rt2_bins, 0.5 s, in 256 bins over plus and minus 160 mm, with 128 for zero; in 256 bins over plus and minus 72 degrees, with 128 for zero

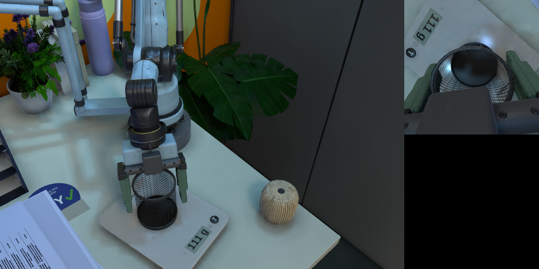R 266 -7 824, 33 5 -94, 14 -99 0, 94. Camera 734 31 1414, -74 8 -67, 10 100 1

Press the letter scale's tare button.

0 128 129 185 128 128 128 0
